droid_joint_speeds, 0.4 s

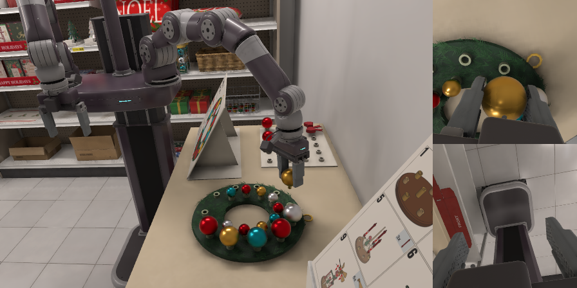R joints -29 5 34 104 0 37 29, 350 -28 261, 0 0 -100, 0 -100 0, 94. L joints 51 60 17 58 0 42 74, 397 602 117, 3 5 -100, 83 56 6, 48. Torso joints 819. Base. Camera 1136 501 616, -88 -12 -46, -9 99 -8

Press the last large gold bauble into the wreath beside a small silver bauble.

[0.00, 0.00, 0.00, 0.00, 0.00, 0.00, 0.00, 0.00, -0.02, 0.09, -0.03, -0.08, -0.01, 0.03, -0.01, 0.60, 0.000, 0.000, 0.000, 0.000]
